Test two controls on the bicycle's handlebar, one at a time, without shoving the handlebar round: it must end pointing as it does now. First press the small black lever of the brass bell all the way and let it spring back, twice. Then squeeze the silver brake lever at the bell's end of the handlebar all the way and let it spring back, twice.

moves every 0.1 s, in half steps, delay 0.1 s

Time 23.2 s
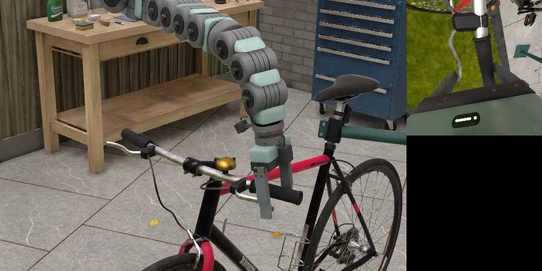C521 R546673589515599491552500585091e507584641

R504502502500502500490
R502504500500504500490
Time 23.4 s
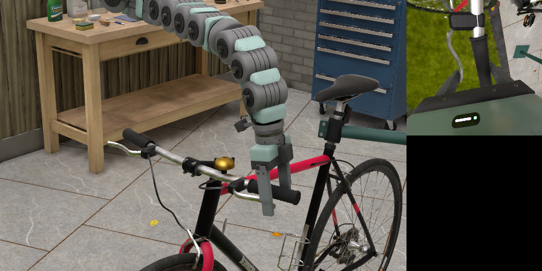C521 R546673590515599491551500586074e508584641

R504504500500504500490
R502506498500506498490
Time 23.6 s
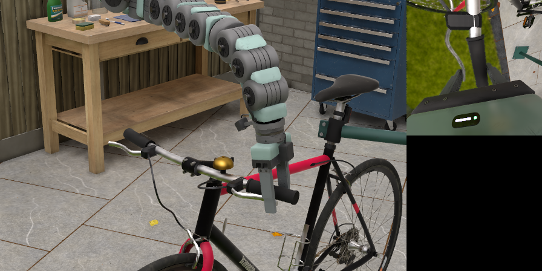C521 R547673591515599491550500587062e508583642

R502506498500508498490
R502506500500508500490
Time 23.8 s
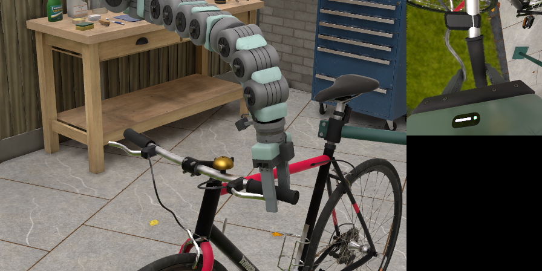C521 R547673591515598491550500587061e508583642

R504506500
R504504502
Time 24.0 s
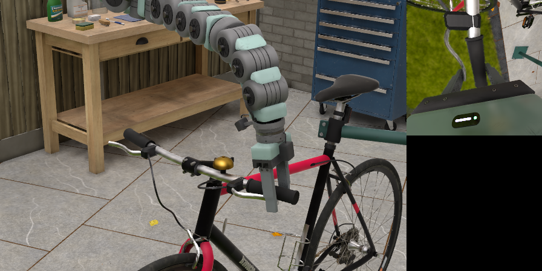C521 R547673591515598491550500587060e509583643

R502504500500508500490
R502504502500508500490
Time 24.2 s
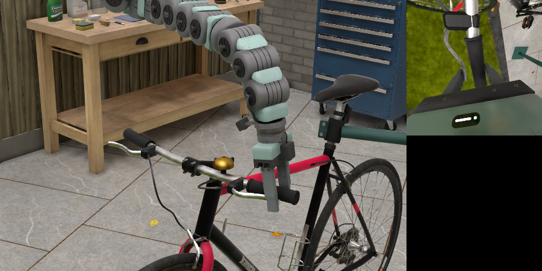C521 R547673591515599491550500587057e509583643

R502504504500508500490
R504504506
